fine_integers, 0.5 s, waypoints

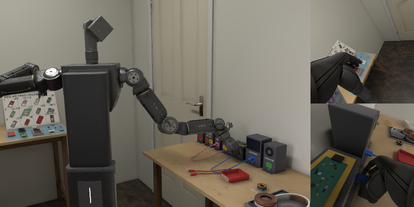R 119 -764 29, 29 -33 -90, -89 -43 -13, 5, tips 8 28 89, 15 54 92, 6 38 52, -8 36 47, -18 35 43. L 391 412 344, 0 0 -100, -100 0 0, 81, tips 13 10 103, 18 -89 104, 3 -90 105, -11 -90 102, -24 -88 86. Base. Camera -1445 -340 623, 98 2 -18, 1 -100 -2
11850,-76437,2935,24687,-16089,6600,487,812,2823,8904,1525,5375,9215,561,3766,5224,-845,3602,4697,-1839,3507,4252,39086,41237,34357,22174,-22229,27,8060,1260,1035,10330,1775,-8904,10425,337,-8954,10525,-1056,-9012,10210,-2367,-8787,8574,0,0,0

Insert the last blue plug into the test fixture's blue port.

11836,-76233,2920,24720,-15947,6564,1079,782,2372,8917,1419,5806,9164,563,3853,5217,-855,3597,4681,-1805,3507,4261,39265,40975,34393,22179,-22232,-4,8060,1260,1035,10330,1775,-8904,10425,337,-8954,10525,-1056,-9012,10210,-2367,-8787,8574,4,-3,3
